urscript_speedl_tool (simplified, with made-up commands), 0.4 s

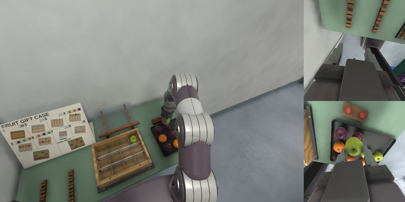R 105 754 546, 0 100 1, 63 -1 78, 51. L -493 717 33, 0 100 -1, 92 0 40, 70. Base. Camera 886, 0 72 69, 100 0 0

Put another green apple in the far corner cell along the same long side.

right: speedl(in_tool([0.111, -0.217, 0.003, 0.00, 0.00, -0.18]), a=5)
right: rq_move(126)
left: speedl(in_tool([0.000, -0.001, 0.000, 0.00, 0.00, 0.00]), a=5)
left: rq_move(66)
set_base([0.000, 0.000, 0.000])
